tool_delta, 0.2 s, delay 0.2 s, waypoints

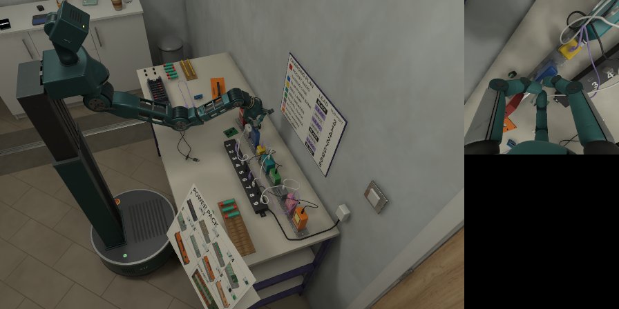R 129 1149 1142, 20 98 4, -82 19 -55, 4, tips 0 -8 136, 10 6 152, -9 5 137. Base. Camera 1298, 1 77 64, 100 -1 0

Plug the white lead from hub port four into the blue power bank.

R498499501500500498496t500503497i492495496m506496496 B500500500
